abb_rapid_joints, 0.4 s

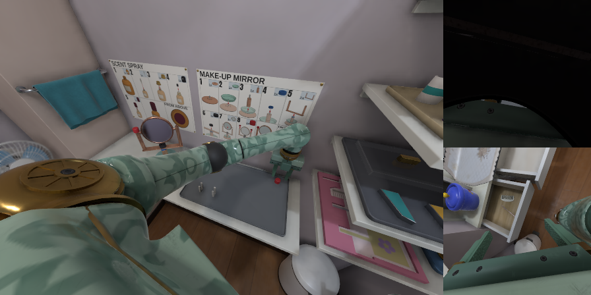R joints 109 22 -147 134 103 -88 86, 262 -271 953, -4 -54 -84, -75 57 -33, 110. L joints 63 13 -53 61 91 -121 96, 566 138 957, 0 0 -100, 33 -94 0, 42. Torso joints 410. Base. Head 42 41. Camera 106 56 1456, 56 51 -65, 67 -74 0
T_ROB_R: MoveAbsJ [108.9,21.5,-146.6,134.0,103.4,-88.2,86.4], vmax, fine, tool0;
T_ROB_R: g_MoveTo 110.0;
T_ROB_L: MoveAbsJ [63.1,12.8,-53.0,61.3,91.1,-120.9,96.5], vmax, fine, tool0;
T_ROB_L: g_MoveTo 41.7;
Set_torso [410.1];
Set_base [0.0,0.0,0.0];
Set_head [42.0,40.8];

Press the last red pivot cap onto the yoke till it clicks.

T_ROB_L: MoveAbsJ [61.7,11.3,-53.2,56.6,86.0,-114.7,90.6], vmax, fine, tool0;
Set_head [41.9,40.7];
